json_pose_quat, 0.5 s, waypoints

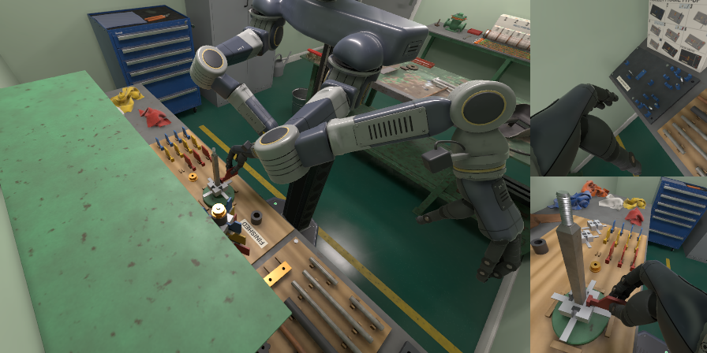R 334 23 123, 44 3 -90, 16 -99 5, 0, tips 15 38 124, 24 53 126, 7 54 125, -11 43 56, -22 42 51. L 179 621 423, 0 0 -100, 2 -100 0, 96, tips 15 12 123, 21 -106 124, 4 -106 125, -13 -107 122, -28 -104 102. Base. Camera 584 617 791, -38 -56 -74, -86 50 7
{"right": {"position": [0.334, 0.023, 0.123], "rotation": [0.004, 0.970, 0.083, 0.228], "gripper": 0.000, "thumb": [0.015, 0.038, 0.124], "index": [0.024, 0.053, 0.126], "middle": [0.007, 0.054, 0.125], "ring": [-0.011, 0.043, 0.056], "little": [-0.022, 0.042, 0.051]}, "left": {"position": [0.179, 0.621, 0.423], "rotation": [0.001, 1.000, 0.010, -0.002], "gripper": 0.096, "thumb": [0.015, 0.012, 0.123], "index": [0.021, -0.106, 0.124], "middle": [0.004, -0.106, 0.125], "ring": [-0.013, -0.107, 0.122], "little": [-0.028, -0.104, 0.102]}, "base": [0.000, 0.000, 0.000]}

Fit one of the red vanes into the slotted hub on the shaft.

{"right": {"position": [0.335, 0.023, 0.105], "rotation": [0.003, 0.970, 0.083, 0.228], "thumb": [0.016, 0.053, 0.119], "index": [0.022, 0.046, 0.123], "middle": [0.006, 0.047, 0.122]}}
